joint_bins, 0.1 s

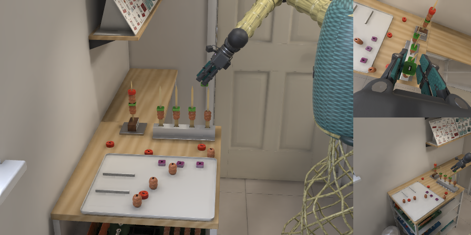R joints 105 60 63 136 46 63 80, 653 -197 297, 61 10 -79, 16 -99 0, 33. Torso joints 820. Base. Camera 286 1757 1049, 22 -88 -43, -97 -24 0

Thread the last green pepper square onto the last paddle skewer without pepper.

127 129 127 129 126 128 129 52 128 128 128 128
